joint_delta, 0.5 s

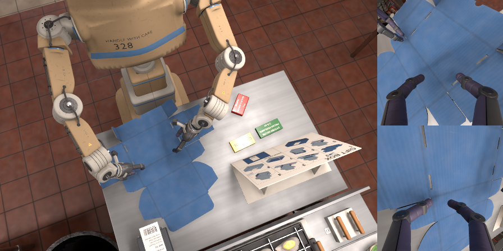R joints 86 12 -115 34 -57 40 33, 529 -186 857, -1 42 -91, -1 91 42, 30, tips 0 -23 146, 0 23 146. L joints 73 9 -74 57 -69 1 98, 472 18 879, 1 -52 -85, -83 47 -30, 64, tips 0 41 146, 0 -40 147. Torso joints 516. Base. Camera 790 -60 2081, -29 12 -95, 35 94 1

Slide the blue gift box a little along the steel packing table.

R500501501501499499500500t500501499i500500500 L435424556502535391725501i500500500 B500500500
